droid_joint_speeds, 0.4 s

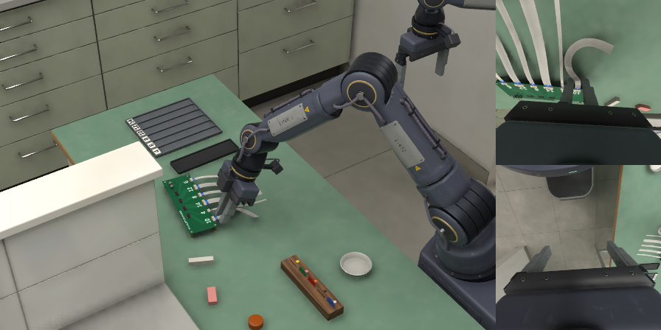R joints -47 31 4 74 -15 91 52, 371 65 284, 0 0 -100, 0 100 0, 110. L joints 8 35 -32 91 -30 34 71, 462 542 23, 8 40 -91, -99 16 -2, 17. Torso joints 493. Camera -756 1224 1347, 65 -40 -64, -53 -85 -1

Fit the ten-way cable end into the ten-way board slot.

[0.00, 0.00, 0.00, 0.00, 0.00, 0.00, 0.00, 0.00, -0.04, -0.05, -0.01, 0.01, -0.01, 0.05, 0.00, 0.85, 0.000]
